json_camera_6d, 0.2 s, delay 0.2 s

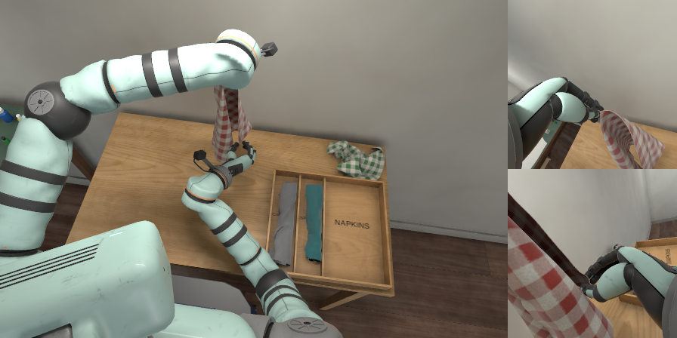R -37 -65 898, -5 -64 77, 100 -2 5, 9, tips 13 29 104, 18 50 104, 4 52 105. L -72 -213 719, 9 23 97, 66 72 -23, 0, tips 12 -41 104, 19 -43 106, 3 -38 104. Base. Camera 985, 3 -47 -88
{"right": {"position": [-0.037, -0.065, 0.898], "rotation": [0.016, -0.767, -0.641, 0.999, -0.021, 0.050], "gripper": 0.009, "thumb": [0.013, 0.029, 0.104], "index": [0.018, 0.050, 0.104], "middle": [0.004, 0.052, 0.105]}, "left": {"position": [-0.072, -0.213, 0.719], "rotation": [0.747, -0.659, 0.085, 0.659, 0.717, -0.229], "gripper": 0.000, "thumb": [0.012, -0.041, 0.104], "index": [0.019, -0.043, 0.106], "middle": [0.003, -0.038, 0.104]}, "base": [0.000, 0.000, 0.000]}

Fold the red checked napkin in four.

{"right": {"position": [-0.039, -0.066, 0.898], "rotation": [0.016, -0.767, -0.641, 0.999, -0.021, 0.050], "gripper": 0.003, "thumb": [0.013, 0.032, 0.104], "index": [0.018, 0.048, 0.105], "middle": [0.004, 0.047, 0.105]}, "left": {"position": [-0.072, -0.213, 0.719], "rotation": [0.747, -0.660, 0.085, 0.659, 0.716, -0.229], "gripper": 0.000, "thumb": [0.016, -0.067, 0.089], "index": [0.015, -0.022, 0.095], "middle": [0.004, -0.030, 0.100]}, "base": [0.000, 0.000, 0.000]}
